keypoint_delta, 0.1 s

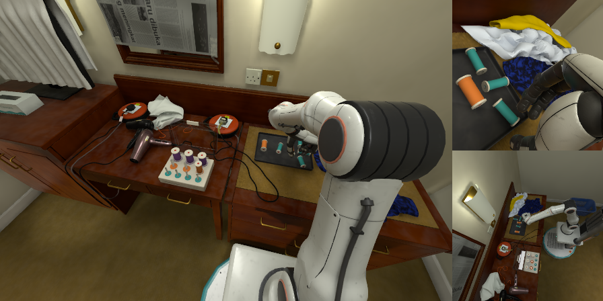R 347 628 555, 8 100 -5, 96 -6 29, 36, tips 21 38 177, 34 95 178, 9 95 178, -14 57 94, -30 55 85. Base. Head 13 48. Camera 747, 0 74 67, 100 0 0

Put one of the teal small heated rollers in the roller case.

R556526506487498517483503494t500500500r500500499l500500500 B500500500
